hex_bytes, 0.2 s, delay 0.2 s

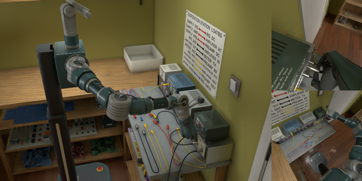R 285 908 1076, 27 87 42, 19 38 -91, 3, tips 18 34 106, 18 59 108, 6 45 63, -10 42 56, -22 41 51. Base. Camera 1031, -1 51 86, 100 1 0

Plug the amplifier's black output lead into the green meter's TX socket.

84880281C800800800FFF800800800800800800800800800800800800800800800800800800
